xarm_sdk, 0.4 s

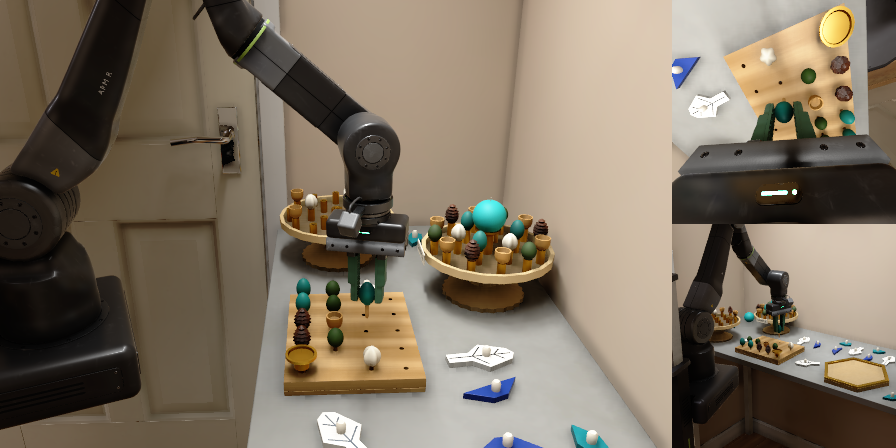R 499 -190 113, 0 0 -100, -81 59 0, 25. Base. Camera 149 -915 559, 35 85 -39, 92 -39 -1
arm.set_servo_cartesian([499.2, -190.0, 113.5, -179.8, 0.1, -126.2])
arm.set_gripper_position(190)
base.move(0.0, 0.0, 0.0)

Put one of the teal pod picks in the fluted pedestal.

arm.set_servo_cartesian([516.3, -110.5, 167.6, -180.0, 0.1, -126.1])
arm.set_gripper_position(152)
base.move(-0.1, 0.1, 0.0)
